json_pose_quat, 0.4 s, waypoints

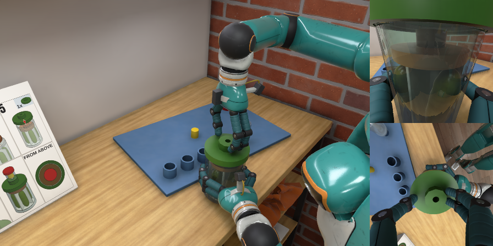R 358 -171 175, 0 1 -100, -71 70 0, 54, tips 0 -36 145, 12 36 146, -12 35 147. L 363 -186 65, 51 -86 -3, -86 -51 1, 80, tips 0 47 144, 12 -50 147, -12 -50 146. Base. Camera 265 471 609, 25 -81 -53, -95 -31 2
{"right": {"position": [0.358, -0.171, 0.175], "rotation": [0.000, -0.387, 0.922, 0.003], "gripper": 0.054, "thumb": [0.000, -0.036, 0.145], "index": [0.012, 0.036, 0.146], "middle": [-0.012, 0.035, 0.147]}, "left": {"position": [0.363, -0.186, 0.065], "rotation": [0.348, 0.624, -0.352, 0.604], "gripper": 0.080, "thumb": [0.000, 0.047, 0.144], "index": [0.012, -0.050, 0.147], "middle": [-0.012, -0.050, 0.146]}, "base": [0.000, 0.000, 0.000]}

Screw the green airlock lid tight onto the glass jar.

{"right": {"position": [0.359, -0.170, 0.172], "rotation": [-0.001, -0.574, 0.819, 0.000], "middle": [-0.012, 0.034, 0.147]}, "left": {"position": [0.363, -0.186, 0.067], "rotation": [0.347, 0.625, -0.354, 0.603], "gripper": 0.065, "thumb": [0.000, 0.007, 0.137], "index": [0.012, -0.013, 0.140], "middle": [-0.012, -0.014, 0.140]}}
